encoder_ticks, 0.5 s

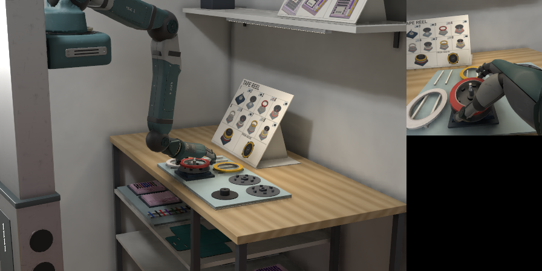R joints -12 101 89 -71 57, 543 139 63, 42 60 -68, 86 -50 9, 96, tips 16 -14 122, 21 114 120, 4 101 125. Torso joints 937. Camera -561 -1610 675, 53 81 -24, 84 -54 0
1913,3198,3063,1236,2693,96,16,-14,122,21,114,120,4,101,125,937

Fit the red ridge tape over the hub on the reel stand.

1912,3214,3045,1235,2690,92,16,-10,123,21,114,120,4,91,125,937
